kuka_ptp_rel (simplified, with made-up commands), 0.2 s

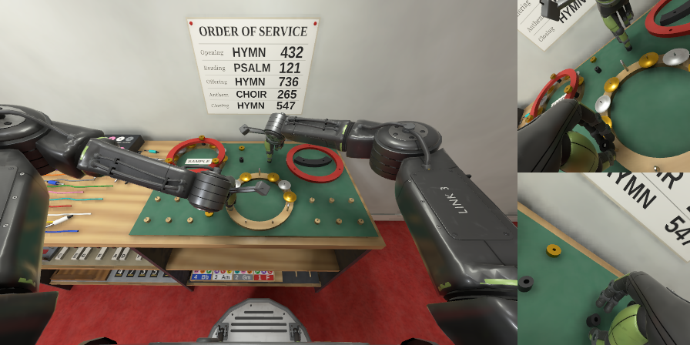R joints 93 12 -107 65 64 -58 71, 656 -44 50, 0 1 -100, 100 -8 0, 28, tips 15 25 125, 24 68 125, 6 68 125, -10 40 66, -21 39 59. L joints 103 31 -113 130 52 -82 112, 407 88 65, 0 1 -100, -100 -9 0, 9, tips 15 -34 124, 24 -56 125, 6 -60 125, -10 -43 56, -22 -42 51. Torso joints 345. Base. Head 0 46. Camera 104 1 515, 70 0 -72, 0 -100 0

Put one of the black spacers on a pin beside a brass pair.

R: PTP_REL {A1 -1.19, A2 -0.06, A3 -0.42, A4 -0.13, A5 -1.18, A6 0.83, A7 0.86}
R: GRIP(28.5)
L: PTP_REL {A1 -1.15, A2 -0.61, A3 -2.07, A4 -0.46, A5 -2.43, A6 0.92, A7 1.42}
L: GRIP(0.0)
